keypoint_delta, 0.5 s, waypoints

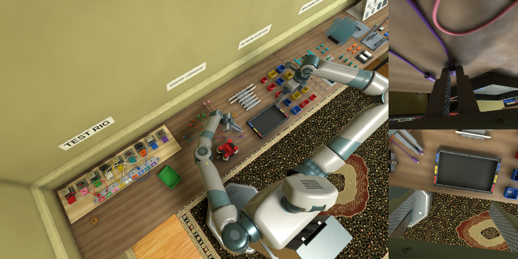R 521 950 617, 0 100 0, 81 0 59, 128. L 337 1334 582, 73 67 -11, 15 0 99, 11. Base. Camera 1353, 0 92 40, 100 0 0

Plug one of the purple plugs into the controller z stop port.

R500500500 L499473500497501489500501510 B500500500
